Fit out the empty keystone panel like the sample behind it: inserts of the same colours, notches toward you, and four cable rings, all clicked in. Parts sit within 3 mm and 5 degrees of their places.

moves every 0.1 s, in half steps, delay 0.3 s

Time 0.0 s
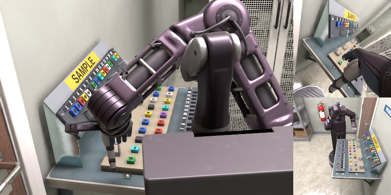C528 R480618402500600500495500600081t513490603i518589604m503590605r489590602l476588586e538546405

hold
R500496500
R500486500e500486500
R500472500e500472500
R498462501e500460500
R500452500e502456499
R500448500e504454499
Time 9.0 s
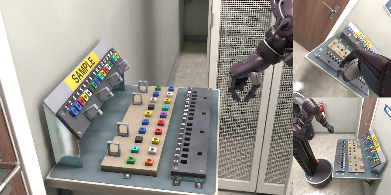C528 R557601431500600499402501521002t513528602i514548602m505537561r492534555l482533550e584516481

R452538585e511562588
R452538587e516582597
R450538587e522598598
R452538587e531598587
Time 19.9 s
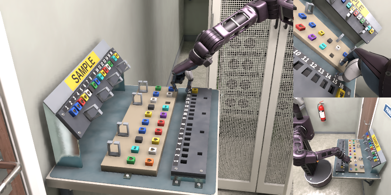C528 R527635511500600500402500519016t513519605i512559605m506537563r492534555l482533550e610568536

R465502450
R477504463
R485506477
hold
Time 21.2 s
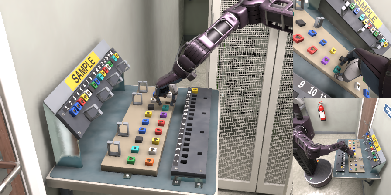C528 R514638493500600500402500519016t513519605i512559605m506537563r492534556l482533550e589569525

hold
hold
Rt500508500i500495500
hold
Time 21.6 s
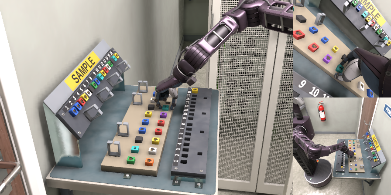C528 R514641493500600500402500519016t513519605i512559605m506537563r492534556l482533550e588571525

Ri500494500
Rt500508499i501494500
Rt500504499i500496499
Rt501509497i502492497m500500498r500500498l501500499
Rt501511496i502490496m500500497l501500498
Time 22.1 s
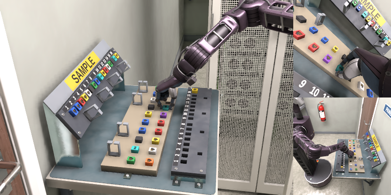C528 R514641493500600500402500519008t512525605i512555606m506537563r492534556l482533550e588571525

Rr500500497
R501496498t501511497m500500497l501500498
R501488498i501490498m500500497r500500498l501500498
R501476498r500500498
R501466498m500500497r500500498l500500498e502476499
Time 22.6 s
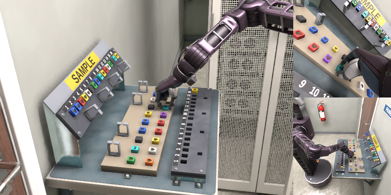C528 R514641493500600500402500519007t513526604i513554605m506537560r492534554l482533548e588571525

R507460504
R518456511m500500498r500500498l500500498
R539464526m500500498r500500498
R563478546
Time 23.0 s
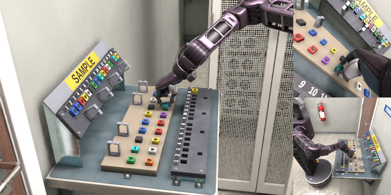C528 R514637493500600500402500519007t513527604i513554606m506537557r492534551l483533546e589568525

R582492562
R590498566m500501498r500501499l500501499
R579502558e599510532
R565510546e576510520
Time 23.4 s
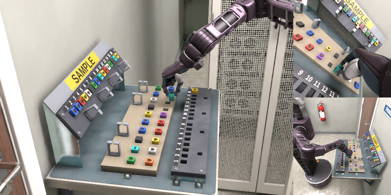C528 R521630499500600500402500519007t513527605i513554606m506537554r492533549l482533544e599565531

R542516530
R520522513t501510498i501489497r499501499l500501500
R507518502
hold
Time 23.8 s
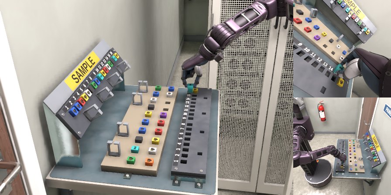C528 R538630512499600500402499519007t513527605i513554606m506538552r492534548l482534543e619568538

R499502498
hold
hold
hold
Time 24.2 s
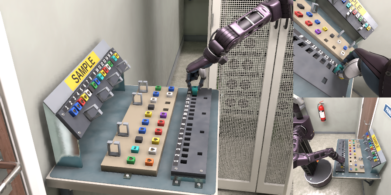C528 R541634514500600500402500519007t513526605i513554606m506538552r491535548l482535543e622569539

R499500498498498501500
R498504501
R500508500
R499510498
R501512496501500502500
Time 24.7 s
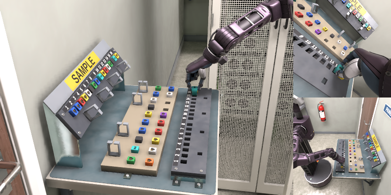C528 R541634514500600499402500518007t513526605i513554606m506538552r491535548l482535543e622569539

R501512498
R501510498
R499510498
R499510498
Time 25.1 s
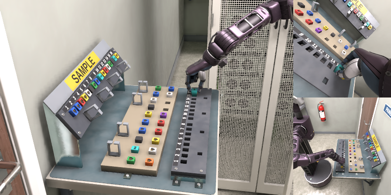C528 R541637514499600499402499518007t513526605i513554606m506538552r491535548l482535543e621570538

R499508498
hold
hold
Rt501509497i502491497r500501499
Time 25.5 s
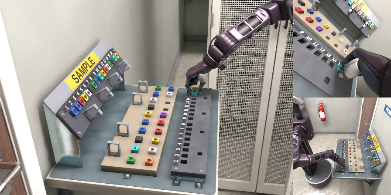C528 R541639514499600499402499518007t513526605i513554606m506538552r491535548l482535543e621571538

R499502498t500504499i500496499
Rt500499500i500501500r500499500
R501500498t500498500i500503500r500499500
R499492498t500496500i500505500
R498484499501502498500t500491500i500508500m500499503r500500502l500499502
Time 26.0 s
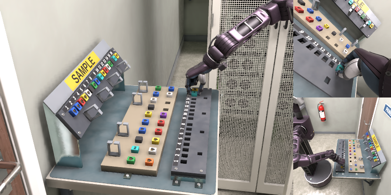C528 R541639514499600499402499518008t513526605i513554606m506538552r491536547l482535543e621571538

R492480500t500493500i500505500m500499505r500499503l500499503
R484482503i500502500r500501504l500499502
R478490504t500500499m499500505r500499505l501498503
R476498503i500499500m499500505l501498503
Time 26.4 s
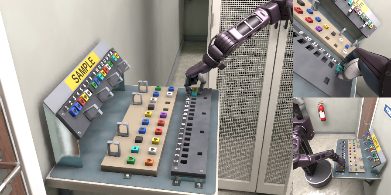C528 R540638514500600499402500519015t513521605i513559606m506538553r491535548l482535543e620571538

R482508503
R488518501m500500502r500500502
R496522499m500500502l500500501
R500530500
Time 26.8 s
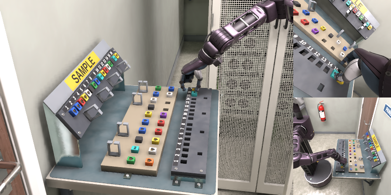C528 R536636515500600500402500519019t513518605i513562606m505537559r492534553l482532547e617569538

R501532502m500500501r500500501
R499530502t502503501l500501501
hold
hold
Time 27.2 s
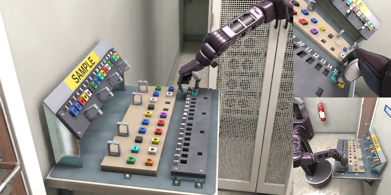C528 R535637515500600499402500519020t511516604i513561606m505537562r492534555l482532549e615570537

R501512504t503504501
R499496502t502505501i500498500e506494500
R491490496t501504500i500494499m500500499r500500499
R482486487t500509498i501489498m500500497r500500497l501500498
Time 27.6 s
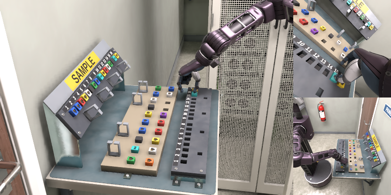C528 R535637515501600499402501519021t511516604i513561606m505537562r492534556l482533550e615570537

R466488476t499500500i500499500m500500501r500501500l501500500
R451492466t500498500m500500501r500500501
R433498457l500500501
R422500452i500502500
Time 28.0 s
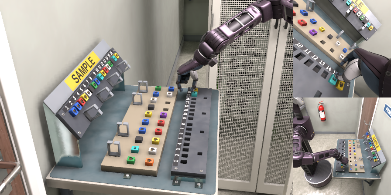C528 R533636515501600499402501519012t513521604i513556605m505537561r492534555l482533550e614568537

R417498449
R420498448e420496452
R433500455e433496455
R446500464
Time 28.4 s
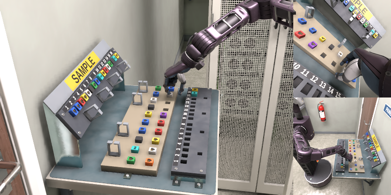C528 R519635507500600500402500519015t513520604i513558605m505536562r492534555l482533550e599567531

R464504475
R479506485
R491504492
hold
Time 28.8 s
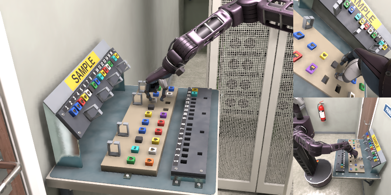C528 R505635498501600500402501519015t513520604i513559605m505536562r492534556l482533550e584567522

hold
hold
hold
hold
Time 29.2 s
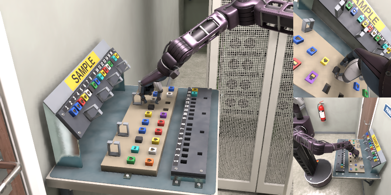C528 R502636496500600500402500519015t513520604i513559605m505536562r492534556l482533550e582568519

R504498499
hold
R502498499
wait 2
R501514498
R501526498
R501524498
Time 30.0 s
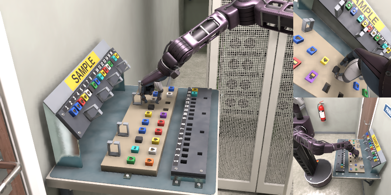C528 R502636496500600500402500519015t513520604i513559605m505536562r492534556l482533550e582568520

R499514496
hold
R501500498
hold
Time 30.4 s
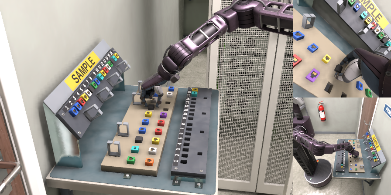C528 R502640496500600500402500519015t513520604i513559605m505536562r492534556l482533550e581570519

Rt500505500i500496500
hold
Ri500496500
Rt500504500i500495500
Ri500495500
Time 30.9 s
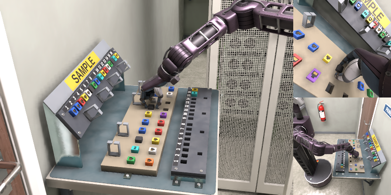C528 R502641496500600500402500519014t513520604i513558605m505536562r492534556l482533550e581571519

Rt500501500i500498500
Rt500505499i500494498m500500499r500500499l500500499
Rt500508498i501491497m500500497r500500497l500500498
R501496498l501500498
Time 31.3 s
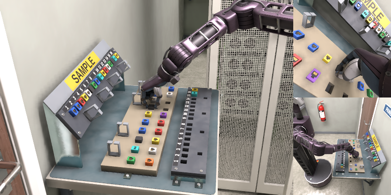C528 R502641496500600500402500519008t513524605i513554606m505536562r492534556l482533550e581571519

R501488498t501510497i502490497m500500497l501500498
R501476498m500500497r500500498l501501498
R503466497r500500498
R508462500m500500497r500500498l500500498
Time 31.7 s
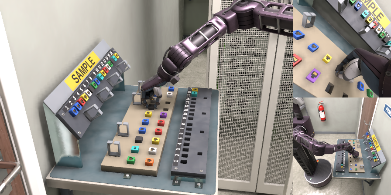C528 R502640496500600500402500519008t513525604i513553605m505537560r492534553l482533548e581571519

R518458503e518474513
R540464509m500500498r500500498l500500498e534476525
R568478518m500500498r500500498e557480540
R586490525
